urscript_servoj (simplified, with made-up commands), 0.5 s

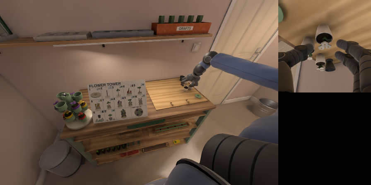R joints 133 92 -132 103 -71 -21 54, 649 -822 92, 38 -27 -88, 71 70 10, 51, tips 0 -37 176, 15 36 178, -15 36 178. Torso joints 601. Base. Head -25 39. Camera 131 -46 648, 70 -32 -63, -42 -91 -1
servoj([2.3188, 1.6130, -2.3016, 1.7907, -1.2344, -0.3700, 0.9350])
rq_move(170)
set_thumb([0.000, -0.037, 0.176])
set_index([0.015, 0.036, 0.178])
set_middle([-0.015, 0.036, 0.178])
set_torso([0.601])
set_base([0.000, 0.000, 0.0000])
set_head([-0.4362, 0.6823])

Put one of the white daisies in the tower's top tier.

servoj([2.2805, 1.6103, -2.3173, 1.7865, -1.1765, -0.3769, 0.9275])
rq_move(174)
set_thumb([0.000, -0.036, 0.176])
set_index([0.015, 0.034, 0.178])
set_middle([-0.015, 0.034, 0.178])
set_base([0.000, 0.000, -0.0001])
set_head([-0.4338, 0.6821])
